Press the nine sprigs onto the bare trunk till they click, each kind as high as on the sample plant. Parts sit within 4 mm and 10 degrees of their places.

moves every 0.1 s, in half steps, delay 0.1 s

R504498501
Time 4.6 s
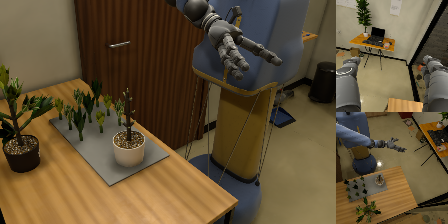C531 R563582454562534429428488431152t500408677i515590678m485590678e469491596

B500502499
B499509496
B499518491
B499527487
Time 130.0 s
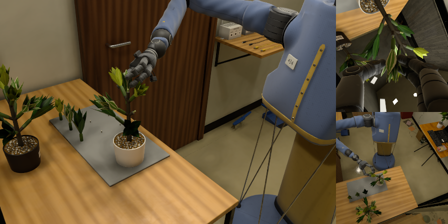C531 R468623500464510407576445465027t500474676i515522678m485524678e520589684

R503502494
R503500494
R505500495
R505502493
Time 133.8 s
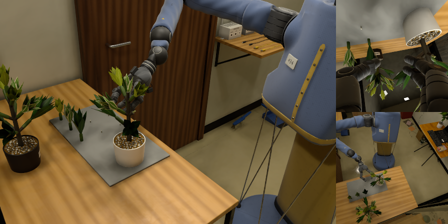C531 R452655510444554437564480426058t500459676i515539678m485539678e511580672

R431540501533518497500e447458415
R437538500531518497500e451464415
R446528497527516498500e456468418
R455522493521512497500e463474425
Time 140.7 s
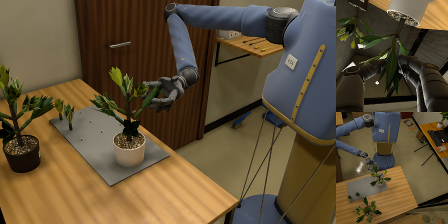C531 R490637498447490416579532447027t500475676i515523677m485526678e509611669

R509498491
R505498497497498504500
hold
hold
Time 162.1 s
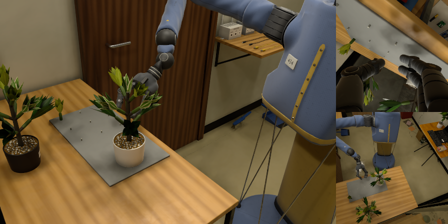C531 R457671533440562449579534448034t500471677i515528678m485527678e518578681

R429506527481530495500
R426500523478530497500
R424500518478530499500
R423498516480530501500
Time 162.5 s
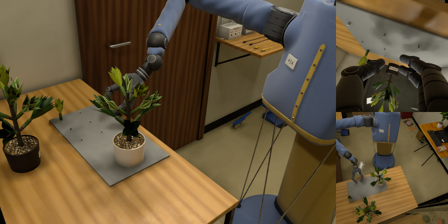C531 R437672540430556455563519425034t500471677i515528678m485527678e519584682

R421498512479530503500e484514483
R418498509479528505500e481512479
R416500505479528507500e472516469
R418502503479526507500e471520467
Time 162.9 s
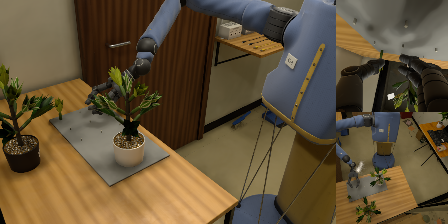C531 R420672542421549462548509412034t500471677i515528678m485527678e514586677

R427504499483520505500e473518467
R438504496487516504500e475514468
R455506491491510505500
R471506491497506504500
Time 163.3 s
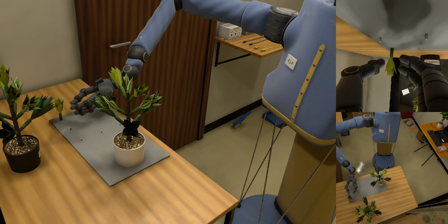C531 R405674542416543467536500407034t500471677i515528678m485527678e509589670

R487502494
hold
hold
hold
hold
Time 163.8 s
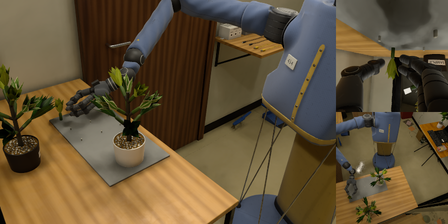C531 R403675541415542468535501406034t500471677i515528678m485527678e507590668

hold
hold
R500496498
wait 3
R494500497498500500500
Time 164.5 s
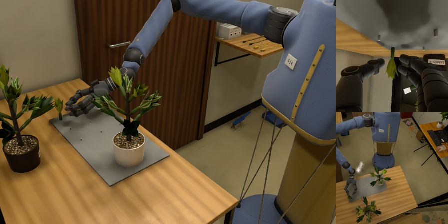C531 R403675541415542468535500406034t500471677i515528678m485527678e507590668

R485506494
R479512491
R477512490t500504500i500495500m500496500
R477512490t500505500e483506477
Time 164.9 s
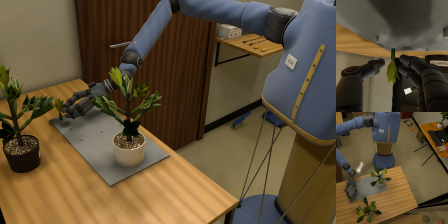C531 R397678539415542468535500406030t500473676i515526678m485526678e505591665

R477512490t500505500i500495500m500495500e482504475
R481508491t500505500i500495500m500495500
R489504494t500501500i500499500m500499500
R496500497t500504499i500496499m500497499
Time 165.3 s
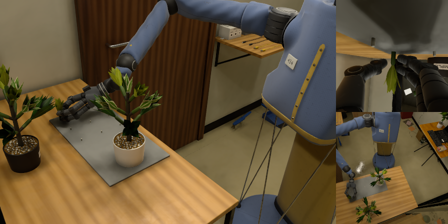C531 R394680538415542468535500406021t500478676i515521678m485521678e503592661

Rt500501500i500498500m500499500
Rt500504499i500496499m500497499
R502496498t500504500i500496500m500496500
Ri500496500
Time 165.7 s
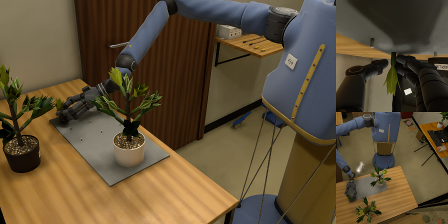C531 R393681538415542468535500406015t500481676i515518678m485519677e502592661

Rt500503501i500496501m500497501
Rt500503501i500501501m500496501
Rt500504500i500501500m500496500
Rt500501499i500498499m500499499
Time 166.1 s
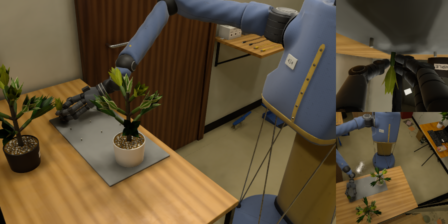C531 R393681538415542468535500406010t500484677i515517679m485516679e502592661

Rt500503498i500494498m500497498
Rt500506497i500491497m500495498
Rt500508497i500491497m500494498
Rm500494498
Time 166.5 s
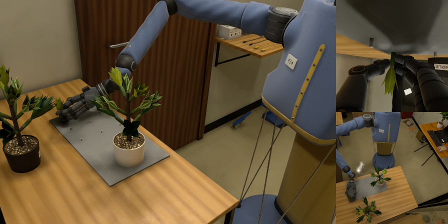C531 R393681538415542468535500406008t500485676i515515678m485515678e502592661

hold
hold
R502488500
R502480500
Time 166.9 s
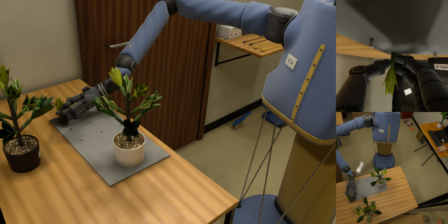C531 R393680538415542468535500406007t500486676i515515678m485515678e503592661

R502470498
R502462498
R507450493
R512438488500500498500e505474505
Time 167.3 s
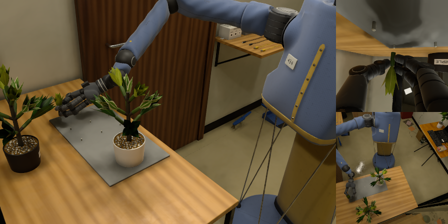C531 R394673538415542468535500406007t500485676i515515678m485515678e504589663

R520422477501498494500e502464500
R530412464501496492500e499456494
R539412456502496490500m500495499
R542412450502496488500
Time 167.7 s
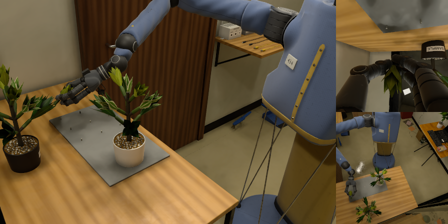C531 R400655531418546466538498407000t500490674i515508675m485513677e504580662

R543416448502496488500i500499500e490454474
R545420446502494488500t500504499m500495498e489446468
R547420445504494488500
R548422443504496488500i500499500
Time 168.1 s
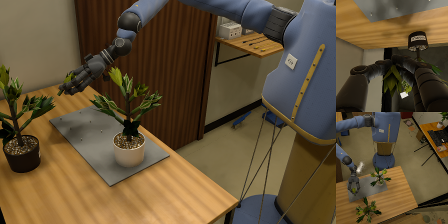C531 R410636518425554463542496409000t500490675i515507675m485513677e502569656

R546422440502496488500m500494498
R546422440502494488500i500499500e489448454
R548422441502494490500e493444456
R550422441502494490500
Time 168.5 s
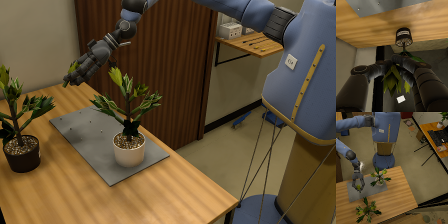C531 R421619505430560460545493411000t500490675i515506675m485512677e500557647

R552426443503494492500
R556430444503494492500
R561434445503494492500t500503499e501452458
R569438448503494494500t500504499e504450460
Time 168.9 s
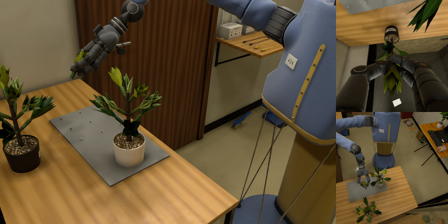C531 R433605493436564458549492413000t500490675i515506675m485512677e500545637

R579446452503494496500t500503499e503460466
R586456457503492496500t500502499i500501500m500495498e505464470
R591468462505490495500t500503499e506466475
R595478464505490495500t500504498i500499500m500494497e506470477
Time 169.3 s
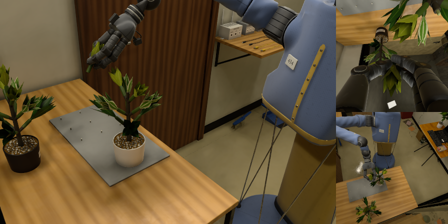C531 R449597485440567456553493416000t500490675i515507675m485512677e502535630

R594490468505490497500e503478478
R589506474505492495500m500493498e501484482
R572522479503492494500e496498485
R549532486503492494500e493512493
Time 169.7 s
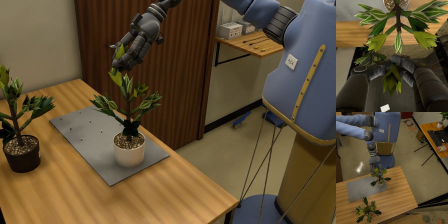C531 R468599480444570455558494419000t500490675i515506676m485512678e502531624

R528534492503494494500t500503499m500494498
R513528496t500502500i500501501m500495498
R506514499t500500501i500503502m500497499
R504502499i500503501
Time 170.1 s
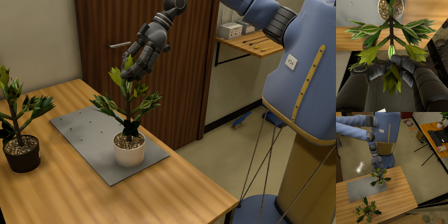C531 R471605479447572454560493420000t500489676i515507676m485512678e501533623

hold
Rt500503499i500499500m500496499
hold
R502496498505498497500
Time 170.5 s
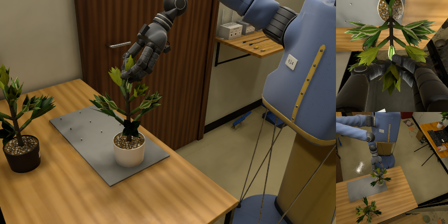C531 R471605479448572454560493420000t500489676i515507677m485512678e501533623

R502494498511496494500
R504494499516496490500
R504494499520496489500
R502492498522496487500e504472464
